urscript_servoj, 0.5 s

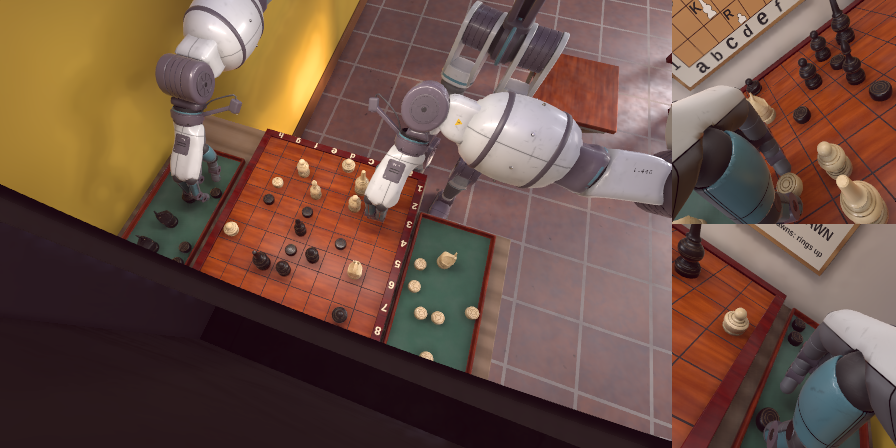R joints 35 50 -26 85 53 -54 1, 732 -453 58, 1 1 -100, 98 21 1, 20, tips 22 30 153, 22 86 155, 9 55 93. L joints 62 24 -82 111 17 -94 88, 572 -65 77, 0 1 -100, -99 -12 0, 12, tips 21 -33 154, 24 -77 155, 8 -54 86. Torso joints 554. Base. Camera 890 30 754, -31 -21 -93, -53 85 -1
servoj([0.6177, 0.8647, -0.4524, 1.4821, 0.9326, -0.9386, 0.0105]) # right
rq_move(212) # right
set_thumb([0.022, 0.030, 0.153]) # right
set_index([0.022, 0.086, 0.155]) # right
set_middle([0.009, 0.055, 0.093]) # right
servoj([1.0742, 0.4255, -1.4298, 1.9429, 0.2930, -1.6326, 1.5283]) # left
rq_move(229) # left
set_thumb([0.021, -0.033, 0.154]) # left
set_index([0.024, -0.077, 0.155]) # left
set_middle([0.008, -0.054, 0.086]) # left
set_torso([0.554])
set_base([0.000, 0.000, 0.0000])

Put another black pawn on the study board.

servoj([0.6157, 0.8652, -0.4536, 1.4660, 0.9528, -0.9266, -0.0210]) # right
rq_move(211) # right
set_index([0.023, 0.086, 0.155]) # right
set_middle([0.009, 0.055, 0.092]) # right
servoj([1.0682, 0.4182, -1.4322, 1.9353, 0.2844, -1.6279, 1.5321]) # left
rq_move(255) # left
set_thumb([0.022, -0.039, 0.153]) # left
set_index([0.024, -0.073, 0.154]) # left
